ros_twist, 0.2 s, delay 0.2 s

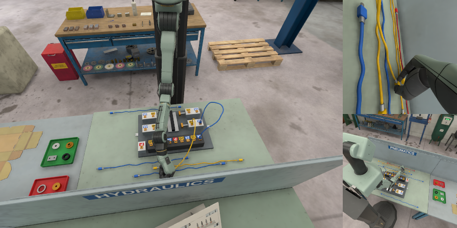R 777 -7 18, 44 -34 -83, 65 75 4, 1, tips 19 42 147, 22 72 149, 8 52 88, -13 48 79. Base. Camera 1073 66 1033, -62 -4 -79, -5 100 -1

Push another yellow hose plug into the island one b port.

twist: {linear: {x: 0.000, y: 0.000, z: 0.000}, angular: {x: 0.00, y: 0.00, z: 0.00}}
gripper: {position: 0.000}
thumb: {thumb_x: 0.000, thumb_y: 0.000, thumb_z: 0.000}
index: {index_x: 0.000, index_y: 0.000, index_z: 0.000}
middle: {middle_x: 0.000, middle_y: 0.000, middle_z: -0.019}
ring: {ring_x: 0.001, ring_y: 0.000, ring_z: -0.010}
cmd_vel: {linear: {x: 0.000, y: 0.000}, angular: {z: 0.00}}
